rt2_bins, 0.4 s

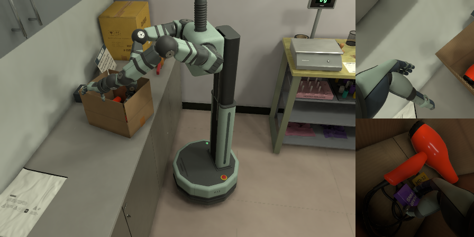R 486 -32 844, -31 26 -92, 69 -60 -40, 31, tips 13 18 104, 18 61 105, 3 61 105, -10 61 102. L 658 142 1130, 24 -30 -92, -77 52 -37, 81, tips 12 11 103, 18 -90 104, 3 -89 105, -11 -90 102. Base. Camera 507 1332 1895, -17 -75 -64, -97 26 -4

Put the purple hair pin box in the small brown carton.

0 128 128 128 128 128 128 153 128 116 130 128 135 129 128 132 129 128 130 128 128 128 128 128 128 128 0 128 128 128 128 128 128 128 128 128 128 128 128 128 128 128
